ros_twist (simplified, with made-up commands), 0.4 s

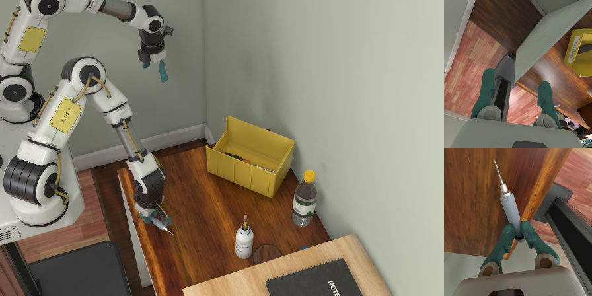R 321 -154 70, -6 11 -99, -83 -56 -1, 8. L 461 221 264, 0 0 -100, 41 -91 0, 72. Camera 187 -1123 1488, 22 61 -76, 94 -34 0

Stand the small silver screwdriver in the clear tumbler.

right_twist: {linear: {x: 0.140, y: -0.131, z: 0.127}, angular: {x: 0.50, y: 0.17, z: -1.17}}
right_gripper: {position: 0.000}
left_twist: {linear: {x: 0.001, y: -0.001, z: 0.000}, angular: {x: 0.00, y: 0.00, z: 0.00}}
left_gripper: {position: 0.072}
